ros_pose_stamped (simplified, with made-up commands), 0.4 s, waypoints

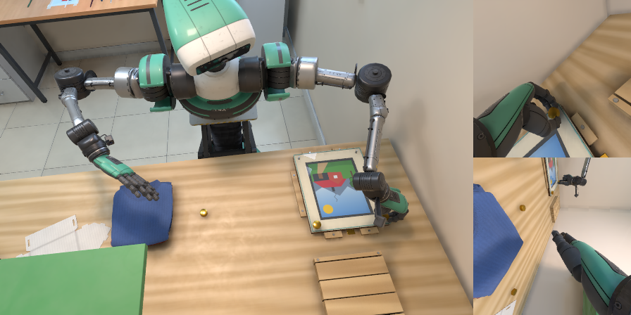R 497 -293 190, 76 -12 -64, 17 99 2, 30, tips 55 104 74, 27 144 97, 5 153 102, -18 145 97, -40 123 85. L 555 491 38, -1 1 -100, -15 -99 -1, 17, tips 16 -30 124, 24 -62 125, 6 -62 125, -10 -40 63, -21 -39 57. Base. Camera 888 55 922, -57 -1 -82, 7 100 -6
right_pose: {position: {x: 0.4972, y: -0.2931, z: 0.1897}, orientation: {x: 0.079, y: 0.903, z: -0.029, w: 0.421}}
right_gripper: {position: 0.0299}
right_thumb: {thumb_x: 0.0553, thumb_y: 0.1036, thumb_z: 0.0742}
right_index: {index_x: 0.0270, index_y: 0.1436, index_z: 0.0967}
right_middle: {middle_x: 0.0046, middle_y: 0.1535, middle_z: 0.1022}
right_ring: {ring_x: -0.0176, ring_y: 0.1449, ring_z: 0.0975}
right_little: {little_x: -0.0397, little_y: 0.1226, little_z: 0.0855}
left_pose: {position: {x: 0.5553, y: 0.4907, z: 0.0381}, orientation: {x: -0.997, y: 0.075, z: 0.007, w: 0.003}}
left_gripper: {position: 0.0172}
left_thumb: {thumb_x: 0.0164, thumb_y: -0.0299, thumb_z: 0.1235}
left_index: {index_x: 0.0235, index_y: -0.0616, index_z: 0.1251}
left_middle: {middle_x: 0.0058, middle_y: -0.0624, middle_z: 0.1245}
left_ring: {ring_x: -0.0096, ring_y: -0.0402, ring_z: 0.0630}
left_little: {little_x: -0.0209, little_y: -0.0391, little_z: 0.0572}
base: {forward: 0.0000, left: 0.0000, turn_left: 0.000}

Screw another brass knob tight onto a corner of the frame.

right_pose: {position: {x: 0.4972, y: -0.2926, z: 0.1899}, orientation: {x: 0.078, y: 0.904, z: -0.028, w: 0.419}}
right_gripper: {position: 0.0296}
right_thumb: {thumb_x: 0.0549, thumb_y: 0.1039, thumb_z: 0.0743}
right_index: {index_x: 0.0265, index_y: 0.1438, index_z: 0.0961}
right_middle: {middle_x: 0.0047, middle_y: 0.1535, middle_z: 0.1023}
right_ring: {ring_x: -0.0176, ring_y: 0.1434, ring_z: 0.0981}
right_little: {little_x: -0.0399, little_y: 0.1234, little_z: 0.0846}
left_pose: {position: {x: 0.5531, y: 0.4889, z: 0.0361}, orientation: {x: -0.868, y: 0.496, z: 0.008, w: -0.001}}
left_gripper: {position: 0.0022}
left_thumb: {thumb_x: 0.0167, thumb_y: -0.0484, thumb_z: 0.1171}
left_index: {index_x: 0.0223, index_y: -0.0507, index_z: 0.1219}
left_middle: {middle_x: 0.0053, middle_y: -0.0535, middle_z: 0.1207}
left_ring: {ring_x: -0.0096, ring_y: -0.0402, ring_z: 0.0583}
left_little: {little_x: -0.0207, little_y: -0.0399, little_z: 0.0536}
base: {forward: -0.0001, left: 0.0000, turn_left: 0.001}
